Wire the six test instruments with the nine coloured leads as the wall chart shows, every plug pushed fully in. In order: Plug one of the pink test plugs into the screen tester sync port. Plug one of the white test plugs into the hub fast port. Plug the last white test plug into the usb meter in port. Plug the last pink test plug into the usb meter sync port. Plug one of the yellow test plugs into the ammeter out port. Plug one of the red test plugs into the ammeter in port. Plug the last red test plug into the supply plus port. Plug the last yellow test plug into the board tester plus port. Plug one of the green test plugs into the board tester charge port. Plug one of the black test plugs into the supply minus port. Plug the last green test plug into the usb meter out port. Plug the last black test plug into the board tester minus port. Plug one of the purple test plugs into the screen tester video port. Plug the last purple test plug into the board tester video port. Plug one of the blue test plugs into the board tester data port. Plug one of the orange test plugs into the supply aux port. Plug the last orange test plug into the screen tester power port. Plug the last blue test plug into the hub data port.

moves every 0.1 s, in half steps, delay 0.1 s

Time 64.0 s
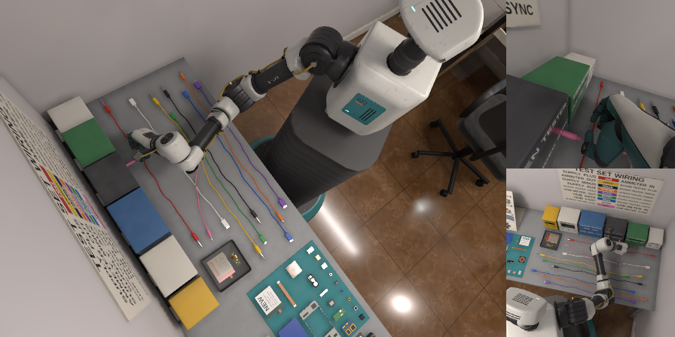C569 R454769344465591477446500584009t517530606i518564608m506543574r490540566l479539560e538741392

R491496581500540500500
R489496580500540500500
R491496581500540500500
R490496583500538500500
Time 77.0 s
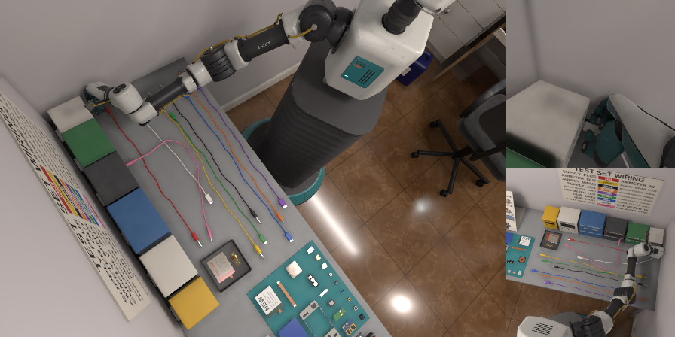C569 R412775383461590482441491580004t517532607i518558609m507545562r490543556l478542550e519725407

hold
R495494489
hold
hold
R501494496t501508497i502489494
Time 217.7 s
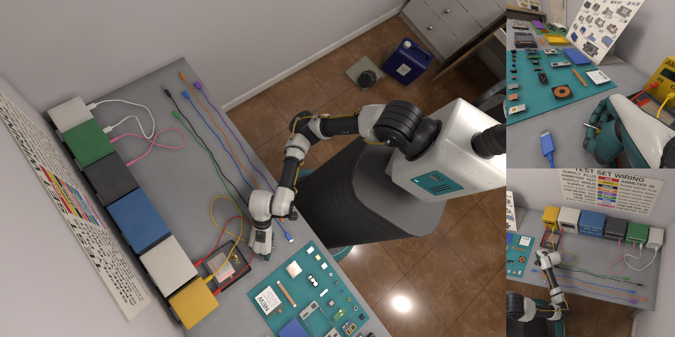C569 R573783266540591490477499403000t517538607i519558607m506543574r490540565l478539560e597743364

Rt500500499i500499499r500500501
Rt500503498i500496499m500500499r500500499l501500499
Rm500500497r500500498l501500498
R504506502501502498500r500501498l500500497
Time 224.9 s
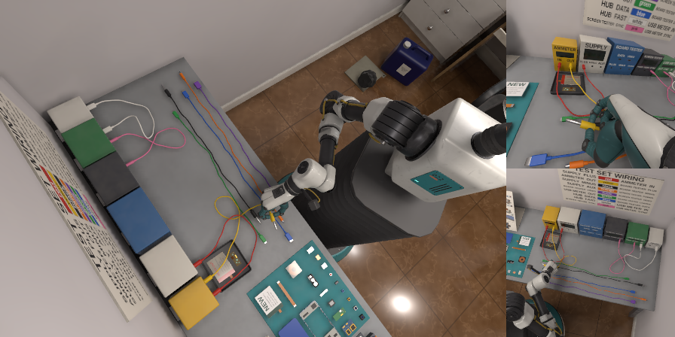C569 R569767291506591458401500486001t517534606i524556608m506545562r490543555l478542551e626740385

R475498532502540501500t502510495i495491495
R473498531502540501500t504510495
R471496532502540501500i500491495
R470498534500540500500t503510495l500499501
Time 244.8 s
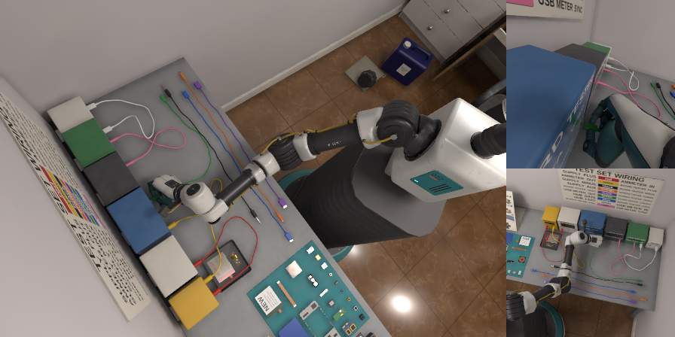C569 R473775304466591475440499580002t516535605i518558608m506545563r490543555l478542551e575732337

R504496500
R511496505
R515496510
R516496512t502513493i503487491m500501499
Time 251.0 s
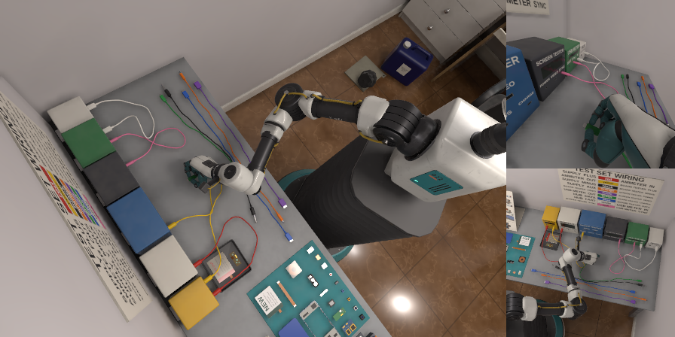C569 R503771322465591476444500583002t518534606i518557608m506545563r490543555l478542551e580724377

R616502472500532500500
R614506471501532498500t501519489i503483489
R610514472501532498500
R587530476500526500500
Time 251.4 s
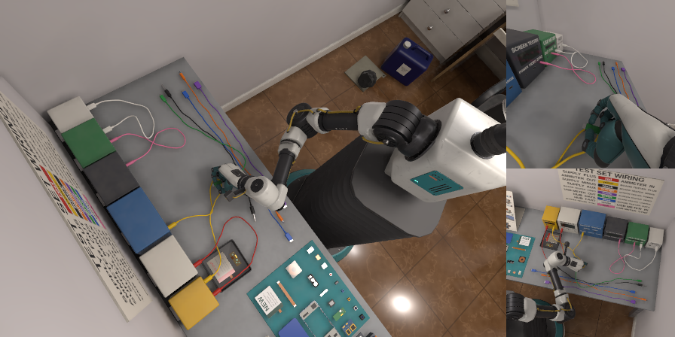C569 R525772318461591484463500593001t517534606i519558608m506545563r490543555l478542551e594739369

R547548485
R516552495t503517490i503484489
R503544499t502512493i502487492m500501499
R503526499t502509495i502491495
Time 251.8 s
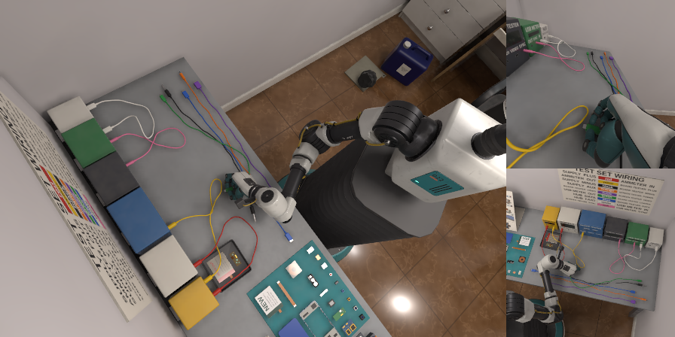C569 R533781315460591488471500596001t517534606i519558608m506545563r490543555l478542551e608749359

R503510499i501491495
hold
hold
Rt501511495i501489494m500500501
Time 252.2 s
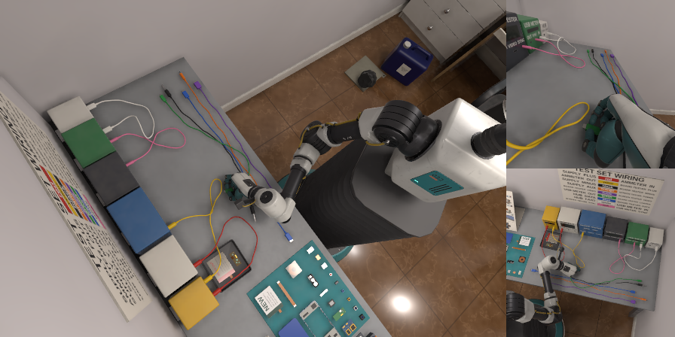C569 R533783315459591488471500596002t517534606i519558608m506546562r490543555l478542551e610749359

Rt501513493i502488492
Rt501507497i502494497
Rt501500500i501500500m500500499
Rt500498500i500502500m500500499
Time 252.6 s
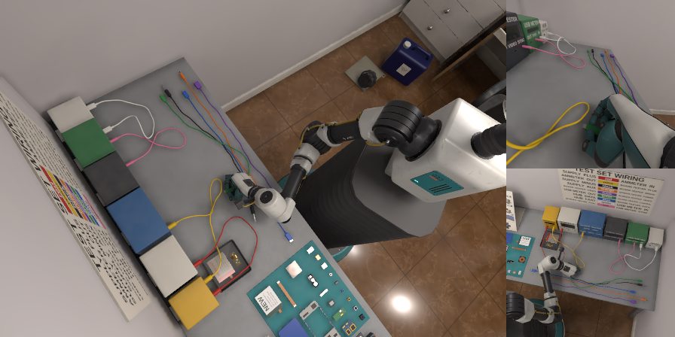C569 R533783315459591488471500596002t517534606i519558608m506546563r490543555l478542551e610749359

Rt500495502i499505500
Rt499493500i498510500m500499503r500499502l500499501
R501498498500502500500t500494501i499507500m500498507r500498506l501497503
R501496498t500498499m500499508r500499504l500499504
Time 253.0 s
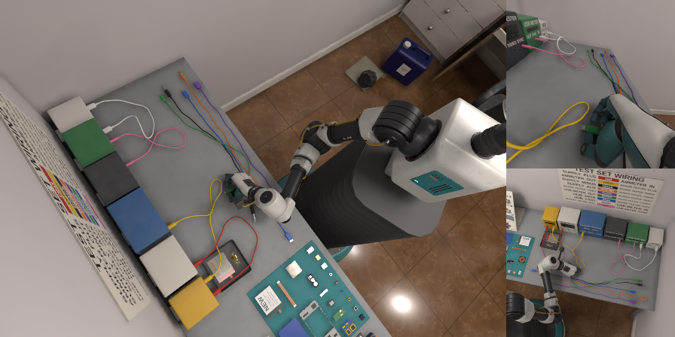C569 R533784315460591488471500596011t517528607i518565608m506545564r490542556l478541551e610749359

Rm500499507r500497504l500499503
R503490499m500500505r500499505l500499505
R504478500m500500504
R516466503r500501503l501500504
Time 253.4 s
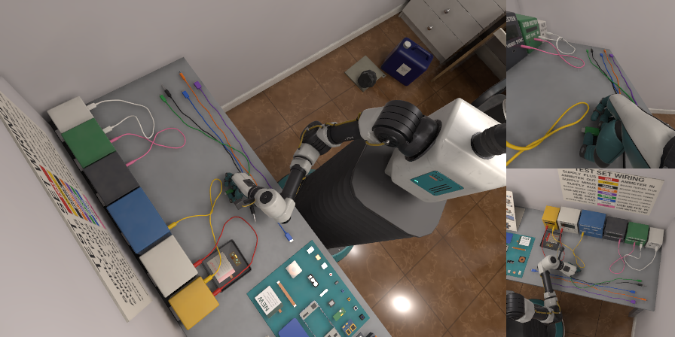C569 R533783315460591488472500596013t517527606i518567608m506544572r490540563l478539557e609749358

R533460510r500500502
R538466510
R524480505
hold
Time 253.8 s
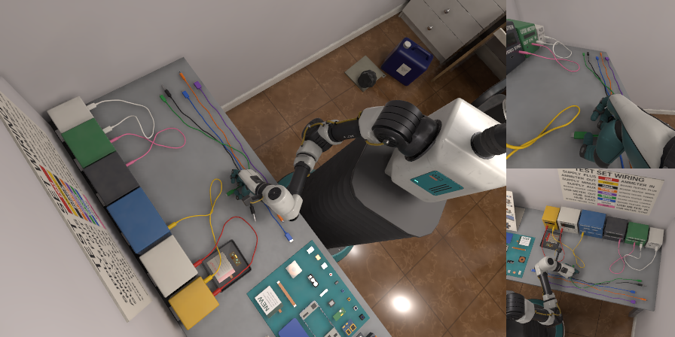C569 R539776317460591488472500596013t517527606i518567608m506544574r490540566l479539560e611749361

hold
hold
hold
hold
R499498497
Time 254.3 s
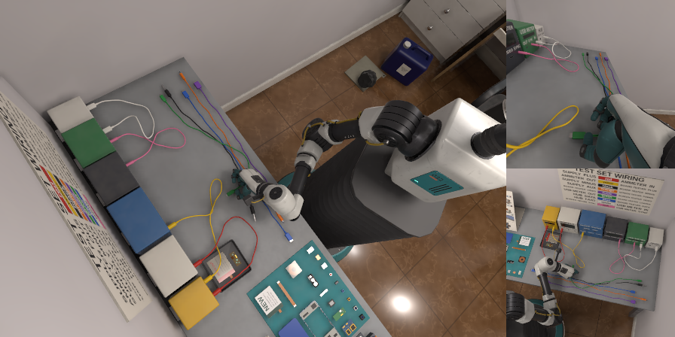C569 R539776317460591488472500596013t517527606i518567608m506544574r490540566l479539560e611749361

hold
hold
hold
R500502496500486500500t500501500i500499499
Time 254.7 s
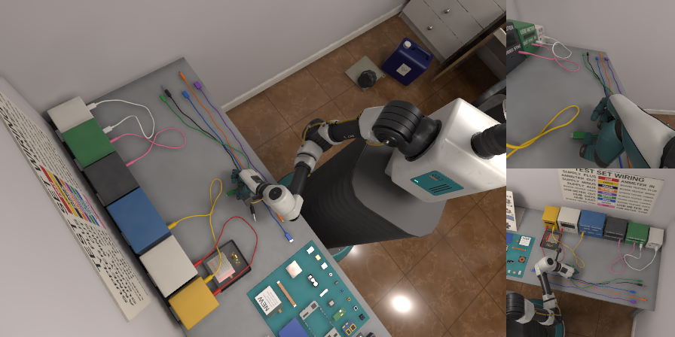C569 R539776317460591488472500596013t517527606i518567608m506544574r490540566l479539560e611749361

R497506492500472500500
R495510491500466500500
R495510491500466500500
R495510493500466500500
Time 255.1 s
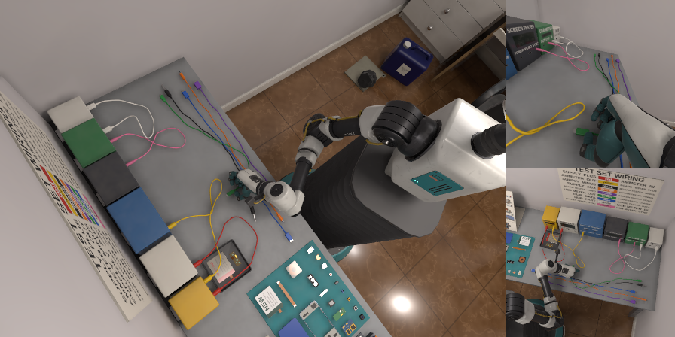C569 R538778315463591481456500590011t517528606i518566607m506544574r490540566l479539560e612748365

R494510490500468500500
R496514494499478502500
R499520497
R503522499
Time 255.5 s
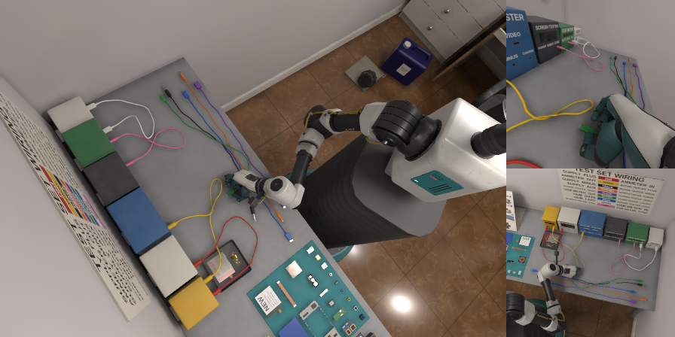C569 R537781314466591475440500580011t517528606i518566607m506544574r490540566l479539560e612745372

R503520499
R501512498
hold
hold
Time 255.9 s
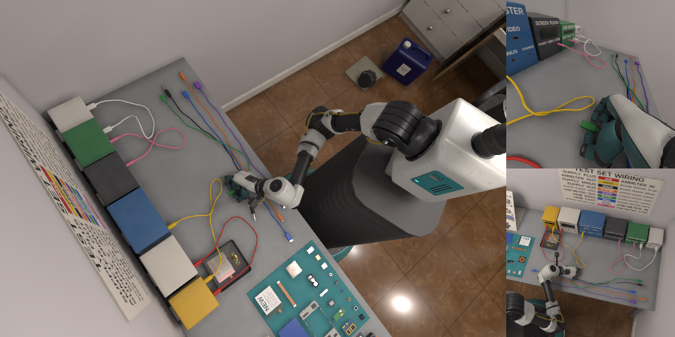C569 R537784314466590474440500580011t518529606i518566607m506544574r490540566l479539560e614746372

Rt500504501i500496501
hold
Ri500496501
Ri500495500
Rt499502500i500495500
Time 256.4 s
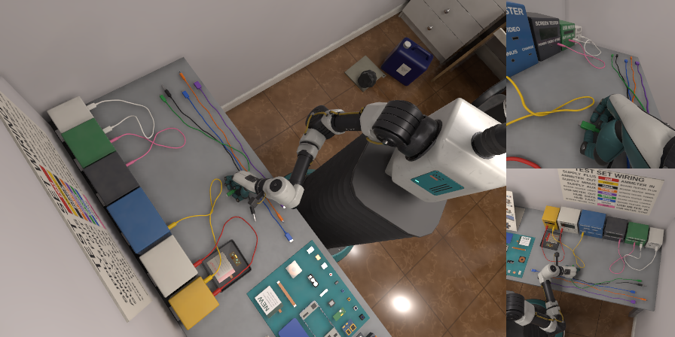C569 R537784314466590474440500580006t518531606i518563608m506544574r490540566l479539560e614746372

Rt499502500i500495500
Rt499503500i500495500
Rt500501499i501498499
Rt501508495i502492495m500500498r500501498l500500498
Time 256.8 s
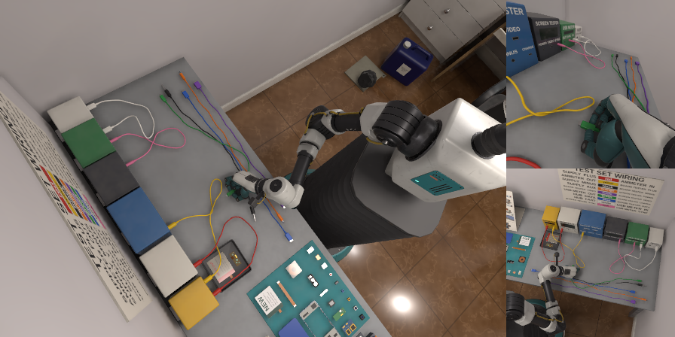C569 R537784314466590474440500580003t518533606i518558608m506544574r490540566l479539560e614746372

Rt501515491i503486491m500500497r500500497
Rt501517491i503485491m500500497l501500497
Rt501518491i503484491m500500497r500500497
Rm500500497r500500497l501501498
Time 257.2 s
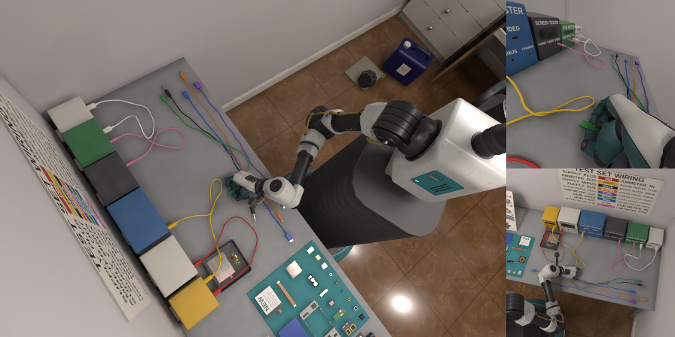C569 R537784314466590474440500580002t519534606i519558607m506544571r490540563l479539557e614746372

Rm500500497r500500497l500500498
Ri504483490m500500497r500500497l500500498
hold
R498486499m500500497r500501497l500501498
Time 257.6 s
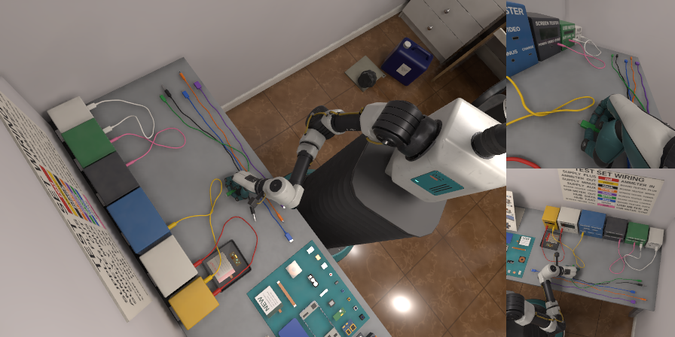C569 R537784314466590474440500580001t519534606i518558607m506544568r491540560l479540555e614746372

R489454499
R470424498t500516490i503485490m500500497l500501498
R449414499t500511493i503489493m500501497r499501498l500501498
R427432500501496498500t499508496i501492496
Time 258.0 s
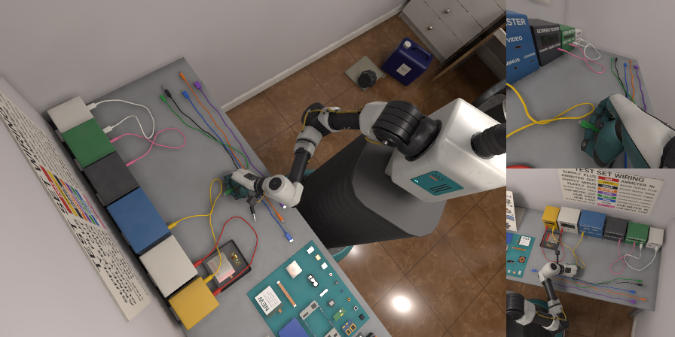C569 R534777314466590474440500580001t519534607i518557608m506544564r491541557l479541552e607743374

R407460499503494499500t500507496r499501499l500501499
R394482502502494501500r500502499
R390492502500494500500t502509495i502490494
R390498502500494500500t501511494i502489493r500501500
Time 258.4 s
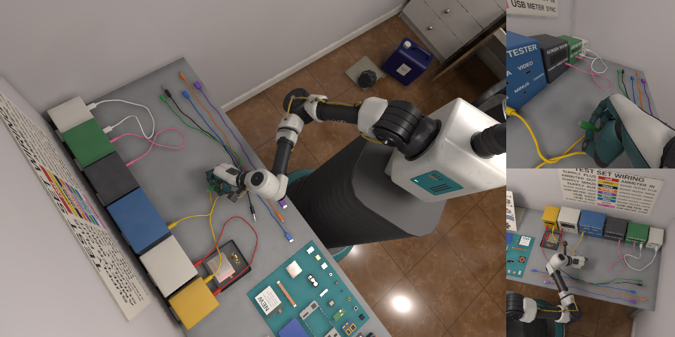C569 R517768315467591474437500578002t518534606i518558608m506545562r490542556l478542551e587729378

R393502501500494500500t501513493i503487492
R406506501499494502500t501515492i503486491
R426510501t502517490i504484489
R454510502
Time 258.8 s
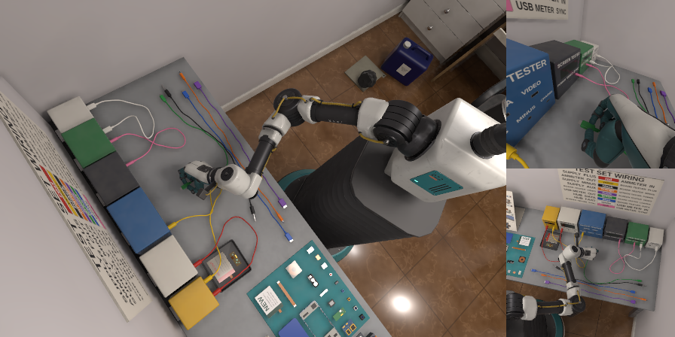C569 R495769315469591472434500575002t518534606i518557608m506545562r490543556l478542551e578726372

R479504501501498503500
hold
Rt501514493i503487492
R504498500500500500500t500509495i502491494r500501499
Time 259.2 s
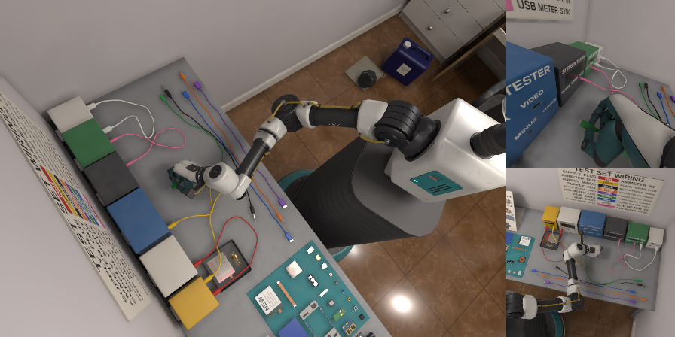C569 R489771315468591472433500575002t519534606i518557608m506545562r490543556l478542551e578727368

R503498499t500507496i502492495
hold
hold
hold
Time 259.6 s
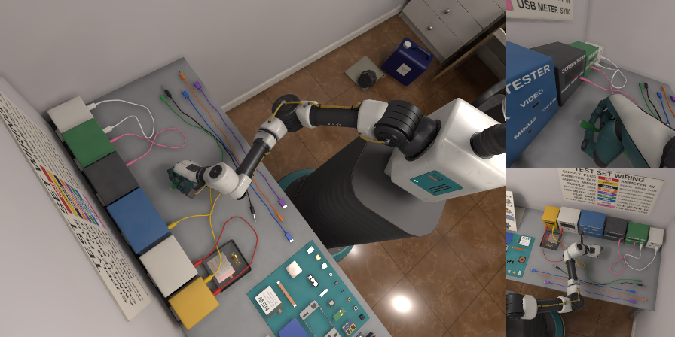C569 R489771315468591472433500575002t519534606i519557608m506545562r490544555l478542551e578727368

R482502487500504500500
R463508475500510500500
R455512465500512500500r500499501
R459512466500510500500t500509495i501490494
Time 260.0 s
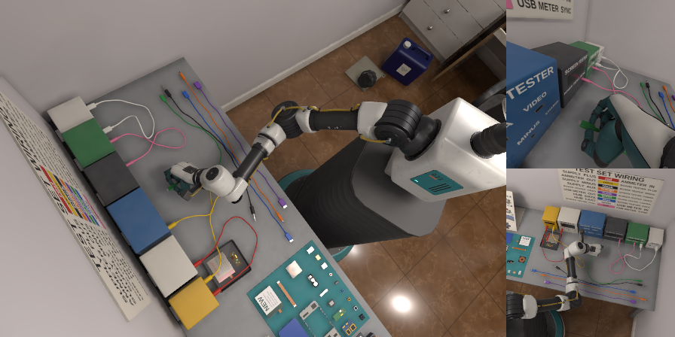C569 R485772313468591473436500577002t519534606i519557608m506545562r490544555l478542551e578730361

R464508469t501511494i502489493
R469506476t501513493i503487492
R476502481t501515492i502486491
R482498487t500511495i500489493r499501499
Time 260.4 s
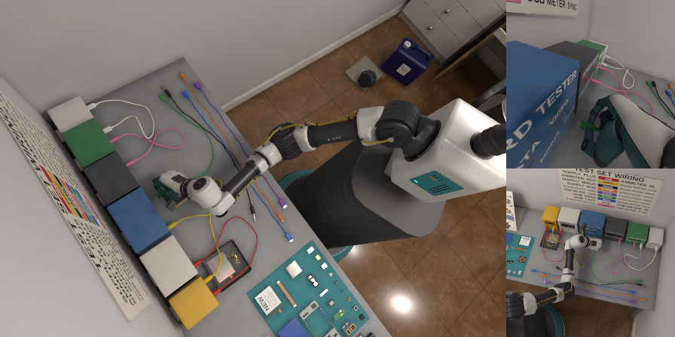C569 R477774307467591474439501579002t519534606i520557608m506545562r490543556l478542551e576733345

R487494489t500507496i502492495
R493494492
R498496495
R499496493
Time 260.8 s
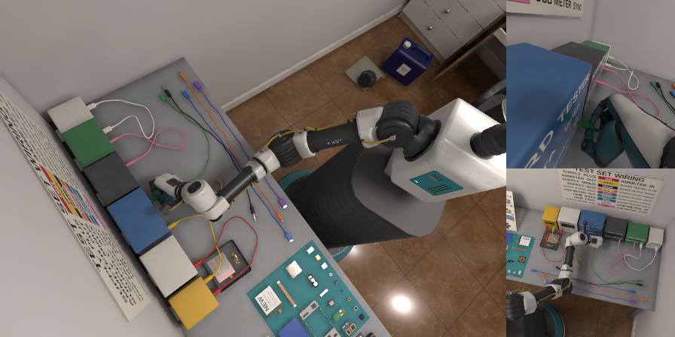C569 R474775305467591474439500579002t519534606i519557608m506545562r490544555l478542551e575732340

R497496492t500509496i501490495
R495494491499502502500t501511495i502489494
R496494494t501513493i502487492
Rt502515492i502485490
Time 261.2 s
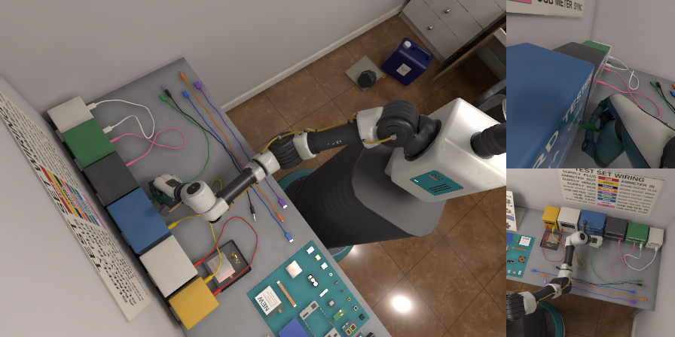C569 R473775305467591475440500580002t518534606i519558608m506545562r489544555l478542551e575732338

Rt503515492i500483488
Rt504516491i500482487
hold
Ri504483488
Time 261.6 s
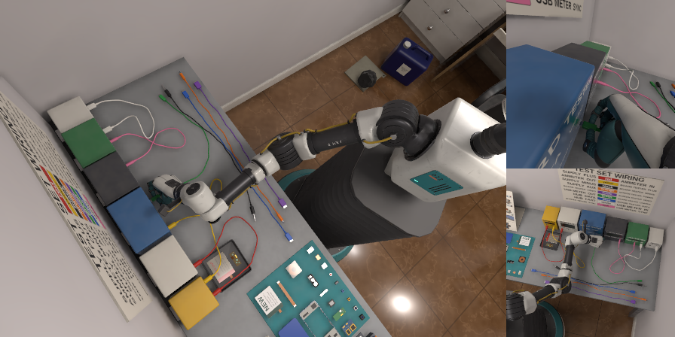C569 R473775304466591474440500580002t516535606i519558608m506545562r489544555l478542551e575732337

hold
hold
R500496496
R501496494
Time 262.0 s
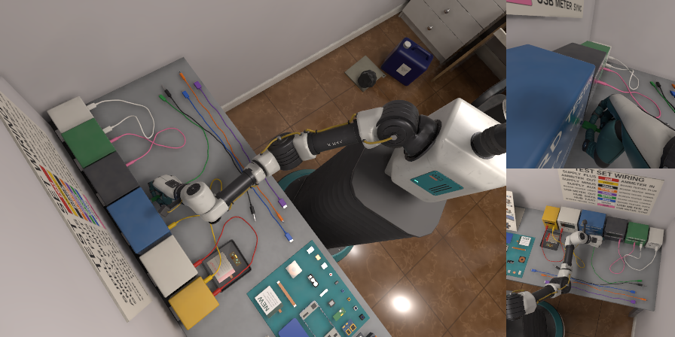C569 R473775304466591474440500580002t517534606i518558608m506545562r489544555l478542551e575732337

R496496494
R493494496500500500500
R495494493
R496494489
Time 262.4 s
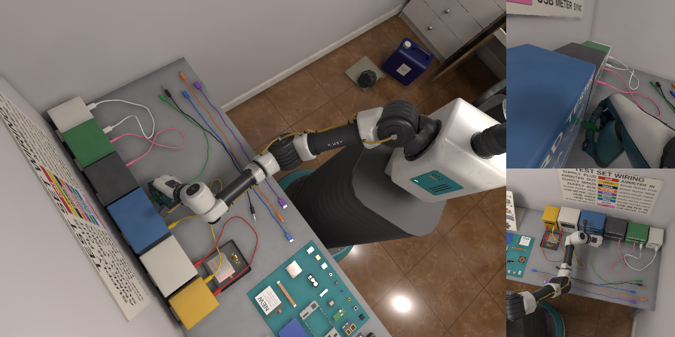C569 R473775304466591475440500580002t517534606i518558608m506545562r489544555l478542551e575732337

R495496491
R490494493500500500500
R491494491
R492494489
